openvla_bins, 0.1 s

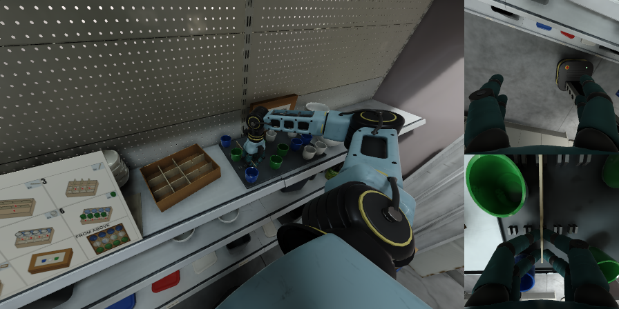R 91 35 692, 0 73 68, 91 -29 31, 0, tips 18 -6 130, 19 7 131, -19 8 131, -19 -6 131. L -521 416 170, 0 73 69, 74 -46 49, 112, tips 19 66 131, 19 -66 131, -19 -66 131, -19 66 131. Base. Head -42 43. Camera 544, 0 -73 -69

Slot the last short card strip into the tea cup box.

128 126 126 128 128 128 0 128 128 128 128 128 128 128 128 128 128 128 128 128 128 128 128 128 128 255 128 128 128 128 128 128 128 128 128 128 128 128 128 128 128 128 128
